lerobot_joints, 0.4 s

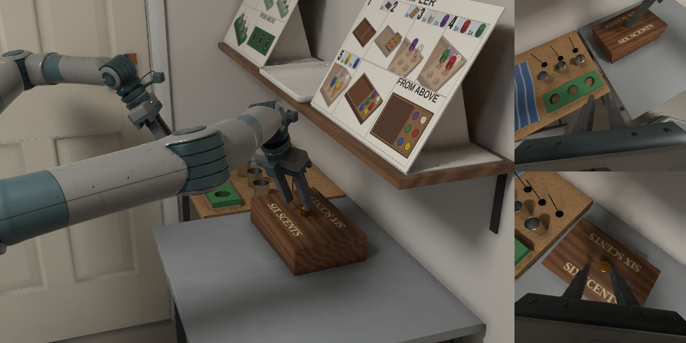R joints 98 0 -103 59 -90 61 -149, 803 115 109, 37 21 -90, 51 -86 1, 50. L joints 106 79 -98 126 81 -66 31, 567 381 161, 50 -18 -85, -34 -94 1, 26. Torso joints 572. Base. Camera 324 -1124 751, 27 88 -39, 95 -30 -1
{"right_j1.pos": 97.8, "right_j2.pos": 0.0, "right_j3.pos": -102.8, "right_j4.pos": 59.3, "right_j5.pos": -90.2, "right_j6.pos": 60.9, "right_j7.pos": -149.1, "right_grip.pos": 39, "left_j1.pos": 105.8, "left_j2.pos": 78.5, "left_j3.pos": -98.1, "left_j4.pos": 126.4, "left_j5.pos": 81.0, "left_j6.pos": -65.7, "left_j7.pos": 31.1, "left_grip.pos": 20, "t1.pos": 572.0, "forward.pos": 0.0, "left.pos": 0.0, "turn_left.pos": 0.0}

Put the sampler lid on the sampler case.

{"right_j1.pos": 105.2, "right_j2.pos": 5.6, "right_j3.pos": -103.8, "right_j4.pos": 80.8, "right_j5.pos": -91.9, "right_j6.pos": 62.7, "right_j7.pos": -132.9, "right_grip.pos": 39, "left_j1.pos": 105.8, "left_j2.pos": 78.6, "left_j3.pos": -98.1, "left_j4.pos": 126.5, "left_j5.pos": 80.9, "left_j6.pos": -65.6, "left_j7.pos": 31.1, "left_grip.pos": 20, "t1.pos": 573.0, "forward.pos": 0.0, "left.pos": 0.0, "turn_left.pos": 0.0}
